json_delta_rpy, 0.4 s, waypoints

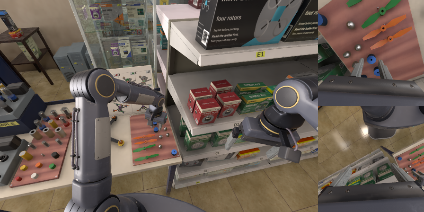R 307 -205 305, 0 0 -100, 0 100 0, 110. L 510 141 41, 0 0 -100, 14 99 0, 40. Base. Camera 51 18 701, 68 16 -72, 23 -97 0

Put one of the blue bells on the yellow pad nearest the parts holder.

{"right": {"position": {"x": 0.2, "y": -0.2, "z": -0.1}}, "left": {"position": {"x": -0.4, "y": 1.1, "z": -22.6}}}
